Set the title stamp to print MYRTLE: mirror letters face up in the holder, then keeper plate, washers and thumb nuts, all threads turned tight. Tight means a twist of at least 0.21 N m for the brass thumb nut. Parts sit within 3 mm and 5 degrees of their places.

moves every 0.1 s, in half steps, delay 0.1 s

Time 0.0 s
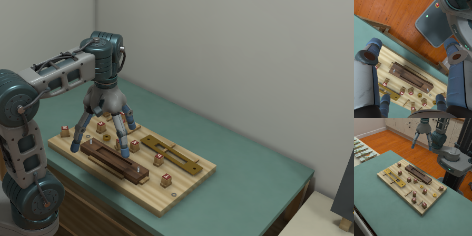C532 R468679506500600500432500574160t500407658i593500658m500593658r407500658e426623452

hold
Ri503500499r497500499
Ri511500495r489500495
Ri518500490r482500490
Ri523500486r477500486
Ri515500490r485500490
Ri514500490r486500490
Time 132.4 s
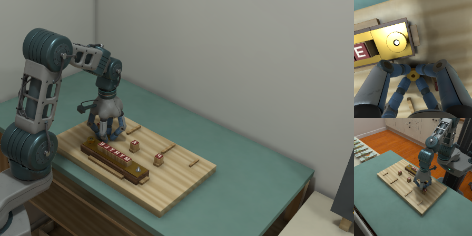C532 R461726574500600500509500600022t500480657i521500657m500521657r479500657e429626520

R517452475500472500500
R530438454500448500500
R548444430500422500500
R558462414500404500500
R561482407498394501500
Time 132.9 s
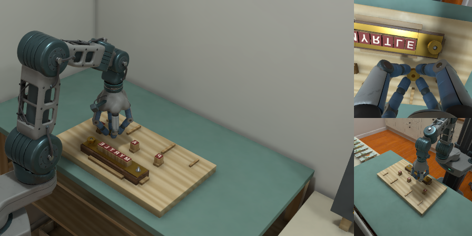C532 R471714560501600501456500590022t500480657i521500657m500521657r480500657e431623505

R561494407498392501500
R561500407500392500500
R563500406500394500500
R558498409499398498500
R553498420499406498500
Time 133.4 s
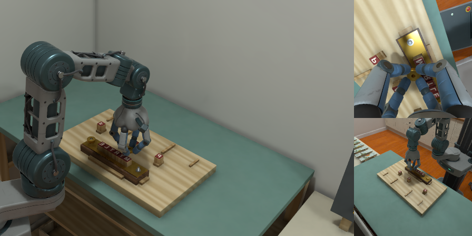C532 R487713536500600501401500514022t500480657i521500657m500521657r480500657e438623488

R540500440499430498500
R525500462500456500500
R511500483500480500500
hold
R500500500499498498500
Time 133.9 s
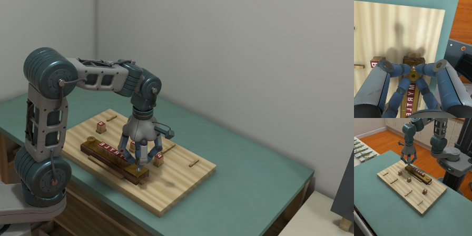C532 R493713526500600501403500478022t500480657i521500657m500521657r480500657e440623483

hold
R500500500500500500500
R500502500
R500508500
R500512500
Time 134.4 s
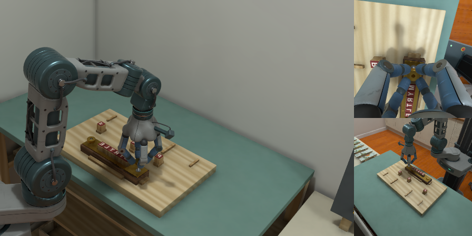C532 R492714526500600500403500477022t500480657i521500657m500521657r480500657e440623483

R500510500
R500508500
R500508500
R500510500
R500512500
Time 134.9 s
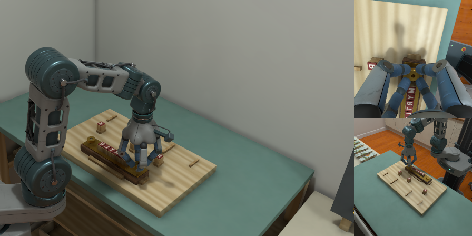C532 R492716526500600500403500477022t500480657i521500657m500521657r480500657e441623484

R500512500
hold
hold
hold
R500500500500526500500
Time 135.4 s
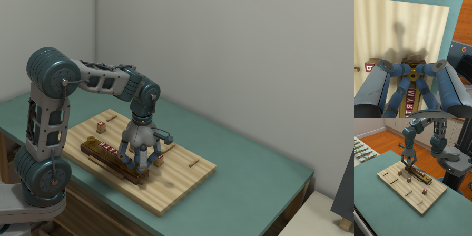C532 R492718526500600500403500477022t500480657i521500657m500521657r479500657e442623484

R500500500500556500500
R500500500500584500500t500509496i487501494m500484492r514501493
R500498500500604500500
R501500502500614500500
R501500502500616500500
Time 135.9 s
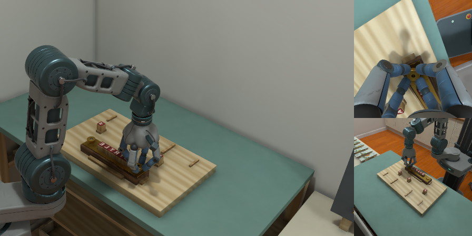C532 R492718526500600501415500552022t500480657i521500657m500521657r480500657e439623487

R501498502500616500500i486501493r514501493
R501498502500616500500i486501493r514501493
R501498502500616500500i486501493r514501493
R501498502500616500500i486501493r514501493e486500526
R501498502500616500500i486501493r514501493
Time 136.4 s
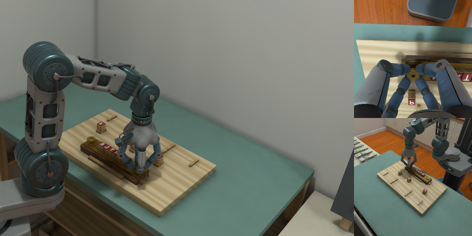C532 R492718526500600500504500600022t500480657i521500657m500521657r480500657e436623492

R501498502500616500500i486501493r514501493
R500498500500616500500i486501494m500485493r514501494
R500498500500616500500i486501494r514501494
R500498500500616500500t500509496i486501493r514501493
R502498499500616500500i486501493r514501493
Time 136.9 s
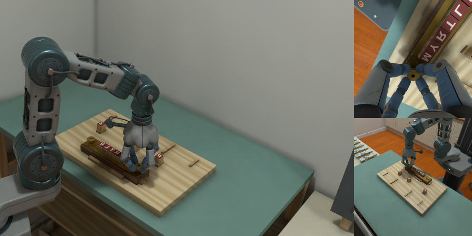C532 R492718526500600500589500545022t500480657i521500657m500521657r480500657e433623497

R502498499500616500500i486501493r514501493
R502498499500616500500i486501493r514501493
R502498499500616500500i486501493r514501493
R502498499500616500500i486501493r514501493
R502498499500616500500i486501493r514501493
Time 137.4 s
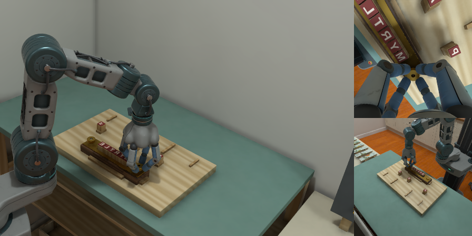C532 R492718527500600500583500444022t500480657i521500657m500521657r480500657e431623502

R502498499500616500500i486501493r514501493
R502498499499616498500i486501493r514501493
R502498499499616498500i486501493r514501493
R502498499500616500500i486501493r514501493
R502498499500612500500t500507497i490501495m500489495r511501495
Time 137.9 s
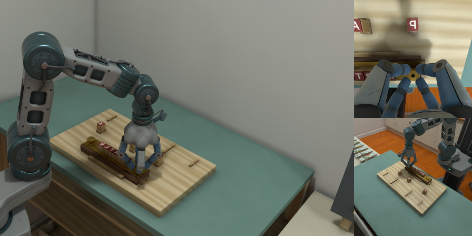C532 R492718527500600500491500400022t500480657i521500657m500521657r479500657e430624506

R502498499500596500500t500502499i497500498m500496498r504500498
R501498497499572498500t500499500i501500500m500501500r499500500
R501498497499540498500t500497500i503500500m500503500r497500500
Rt500497500i503500500m500503500r497500500
R500500500
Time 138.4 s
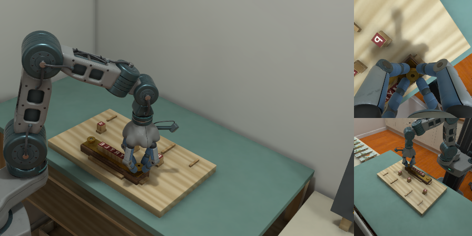C532 R493718526500600500441500420028t500477657i523500657m500524657r475500657e429624508

Ri501500500m500501500
hold
Rt500499500
R500500500500496500500i501500500
R500498500500474500500t500499500i501500501m500501500r499500500
R500496500500446500500t500499500
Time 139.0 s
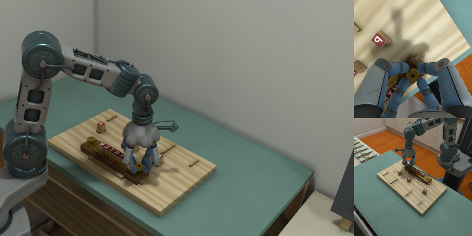C532 R493718526500600500447500415031t500475657i525500657m500525657r475500657e429624507

R499494498500414500500
R500496500500392500500i501500500
R500498500500382500500
R500500500500380500500
R500500500500382500500
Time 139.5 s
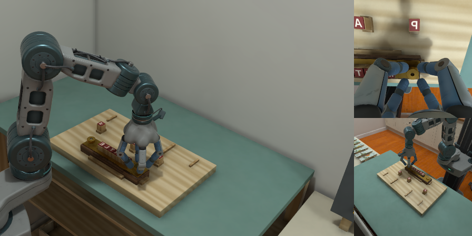C532 R492717526501600500538500408033t500474657i526500657m500526657r474500657e429623504

R500498500500382500500
R500500500498380501500
R500500500498380501500
R500500500501382502500
R500500500501382502500
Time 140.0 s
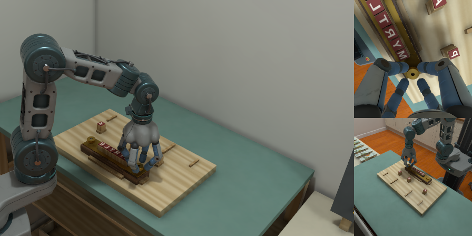C532 R492717527500600500600500491033t500474657i526500657m500526657r474500657e431623500

R500500500500380500500
R500500500500380500500
R500500500500382500500
R502500499500382500500
R500500500500382500500
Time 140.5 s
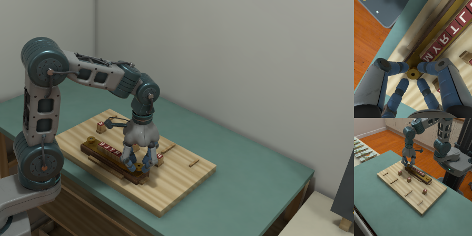C532 R492717527500600500554500584033t500474657i526500657m500526657r474500657e434623495

R500500500500380500500
R500500500500380500500
R500500500500382500500
R500500500500382500500
R500502500500380500500
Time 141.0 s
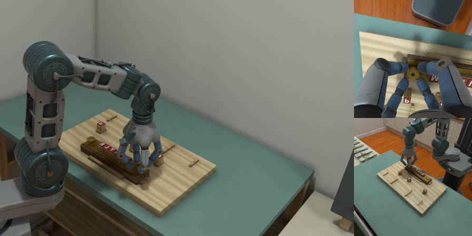C532 R492717527500600500450500586033t500474657i526500657m500526657r474500657e438623490

R500504500500380500500
R500504500500382500500
R499504498502382499500
R499502498502384499500t500505500i495500500m500496500r505500500
R500500500500402500500
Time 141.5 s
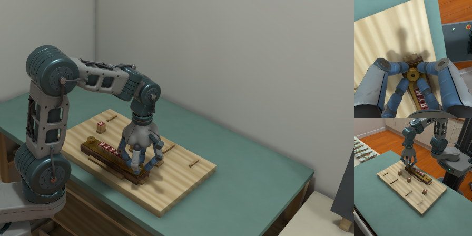C532 R492718526500600500400500496031t500475657i525500657m500525657r475500657e441623485

R501498502500432500500t500505500i495500500m500496500
R500500500500486500500t500505500i495500500m500496500r500500499
R499500498500540500500t500502499i497500499m500497499r503500499
R500500500500584500500t500505497i492500496m500492496r509500496
R500500500500608500500t500509495i487500493m500487493r515500493
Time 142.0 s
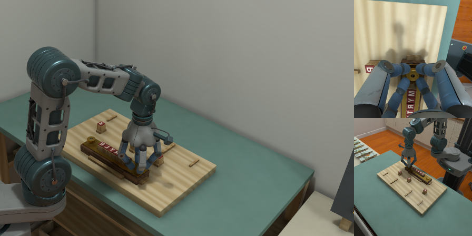C532 R492718526500600500400500498024t500479657i521500658m500522657r478500657e441623485

R500500500500618500500t500510495i486500493m500485493r516500493
R500498500500620500500m500486493r515500493
R500498500500620500500
R500498500500620500500
R500498500500618500500
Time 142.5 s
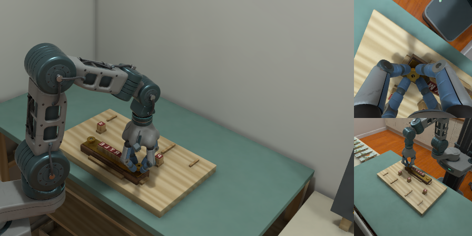C532 R492718526500600500452500588022t500480657i520500657m500521657r479500657e438623489

R501498502500618500500
R501498502500620500500
R502498499500620500500
R502498499500620500500
R502498499500620500500
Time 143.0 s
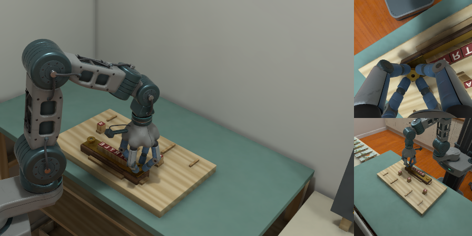C532 R492718526500600500555500583022t500480657i520500657m500521657r479500657e435623494

R502498499500620500500
R502498499500618500500
R502498499500618500500
R502498499500620500500
R502498499500620500500
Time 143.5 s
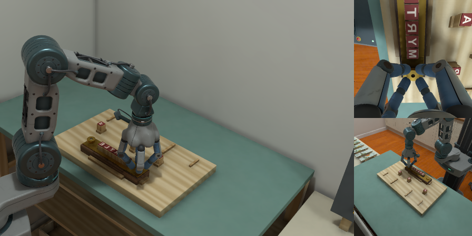C532 R492718527500600500599500489022t500480657i520500657m500521657r479500657e432623500

R502498499500620500500
R502500499500620500500
R502498499500620500500
R502498499500618500500
R501500497500618500500
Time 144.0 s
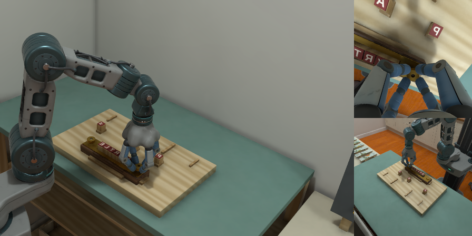C532 R492718527500600500536500407022t500480657i520500657m500521656r479500657e431624504

R501498497500620500500
R499498498499620498500
R499500498499620498500
R499498498500616500500t500507497i490500495m500490495r511500495
R500498500500598500500t500502499i496500498m500497498r504500498
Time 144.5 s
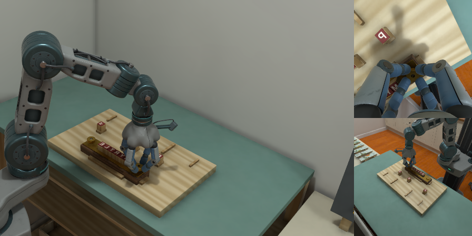C532 R492718527500600500434500425022t500480657i520500657m500521656r479500657e429624508

R500498500500572500500t500499500i501500500m500501500r499500500
R500498500500540500500t500497500i503500500m500503500r497500500
Rt500497500i503500500r497500500
R500500500
Ri502500500
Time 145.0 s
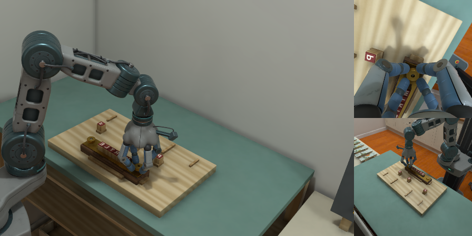C532 R492718526500600500413500451029t500476657i524500657m500524657r475500657e429624508

R500500500500500500500t500498500i502500500
Rm500501500r499500500
hold
R500500500500486500500m500501500
R500498500500460500500m500501500
R500496500500428500500m500501500
R499494498500402500500m500501500
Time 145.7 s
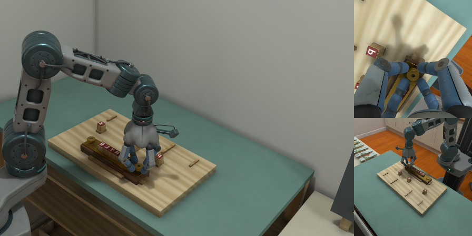C532 R492718527500600500429500429032t500474657i525500657m500526657r474500657e429624508

R500496500500386500500m500500501
R500498500500382500500
R500500500500380500500
R500500500500380500500
R500500500500380500500
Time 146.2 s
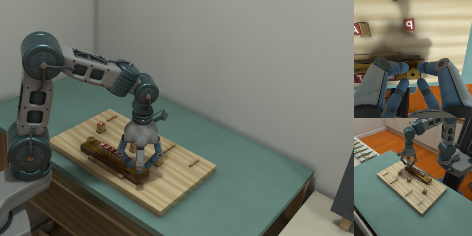C532 R492717527500600500528500404032t500474657i525500657m500526658r474500657e430623505

R500500500500382500500
R500500500500382500500
R502500499500380500500
R502500499500380500500
R500500500500380500500
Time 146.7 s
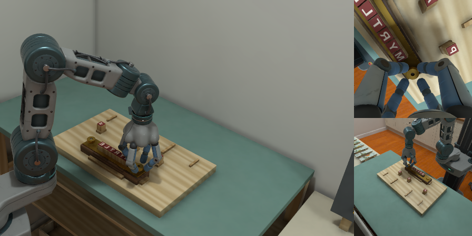C532 R493717526501600500598499481032t500474657i525500657m500526658r474500657e431623500

R500500500498380501500
R500500500498382501500
R500500500500382500500
R499500498500380500500
R500498500500380500500
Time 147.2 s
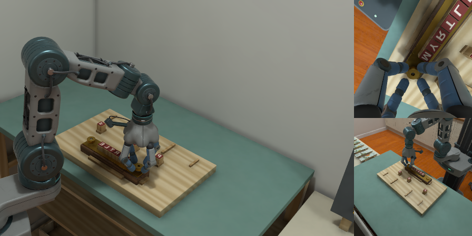C532 R492717526501600500561500579032t500474657i525500657m500526658r474500657e434623495

R500500500500382500500
R500500500500382500500
R500500500500380500500
R500500500500380500500
R500502500500380500500
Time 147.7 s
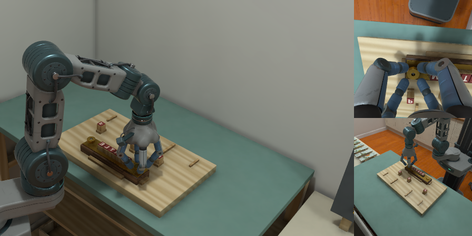C532 R492717526500600500458500591032t500474657i525500657m500526658r474500657e437623490

R500504500500382500500
R500504500500382500500
R500504500500380500500
R500502500500380500500
R500500500500392500500t500504500i496500500m500495500r504500500
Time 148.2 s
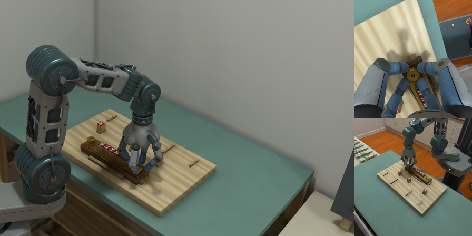C532 R492718526500600500400500504032t500474657i525500657m500526658r474500657e441623486

R500500500500414500500
Rt500504500i496500500m500495499r504500500
R502500499502514499500t500504500i496500500m500499499r504500500
R500500500502564499500t500501499i498500499m500496498r502500499
R500500500500598500500t500504498i492500496m500490496r508500496
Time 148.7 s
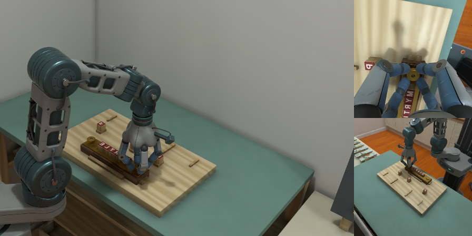C532 R492718526500600501401500487025t500479657i522500658m500523658r477500658e441623485

R500500500500614500500t500508496i487500493m500484493r514500493
R500500500500620500500t500509496i486500493m500483493r515500493
R500500500500620500500
R500498500500620500500
R500498500500620500500
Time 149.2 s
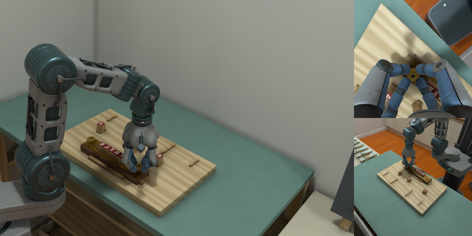C532 R492718526500600500441500581023t500479657i521500657m500521658r479500657e438623489

R502500499500620500500
R502500499498620501500
R502500499500620500500
R502500499500618500500
R502498499500618500500
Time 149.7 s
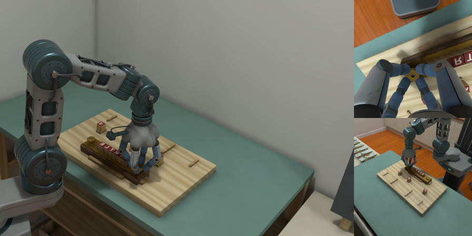C532 R492719526501600500545500590023t500479657i521500657m500521658r479500657e435623494

R502500499500620500500
R502500499500620500500
R502500499500620500500
R502500499500620500500
R502498499500620500500
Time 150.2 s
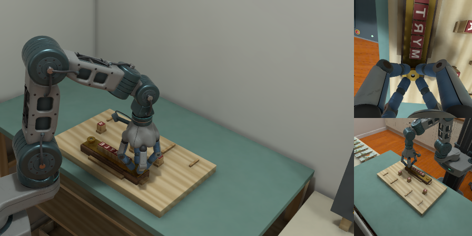C532 R492719527500600500600500501023t500479657i521500657m500521658r479500657e433623499

R502500499500618500500
R502500499500618500500
R502500499500620500500
R502500499500620500500
R500500500500620500500
